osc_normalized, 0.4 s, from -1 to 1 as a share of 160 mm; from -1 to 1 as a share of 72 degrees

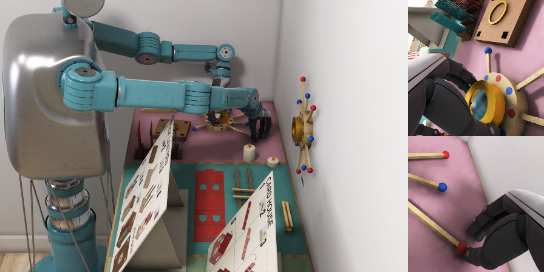R 666 -38 18, 0 0 -100, 87 49 0, 20, tips 11 29 124, 21 64 125, 4 64 125. L 568 101 38, 17 -19 -97, 73 69 -1, 62, tips 15 -8 125, 21 -86 125, 4 -85 125. Base. Camera -50 -1600 1067, 27 81 -52, 95 -31 1

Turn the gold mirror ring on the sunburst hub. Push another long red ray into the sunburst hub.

[-0.050, 0.089, 0.002, 0.000, 0.000, 0.000, 0.58, 0.021, -0.001, 0.003, 0.000, 0.000, 0.000, 0.000, 0.000, 0.000, 0.000, 0.000, 0.000, 0.000, 0.000, 0.000, 0.01, 0.000, 0.000, 0.000, 0.000, 0.000, 0.000, 0.000, 0.000, 0.000, 0.000, 0.000, 0.000]
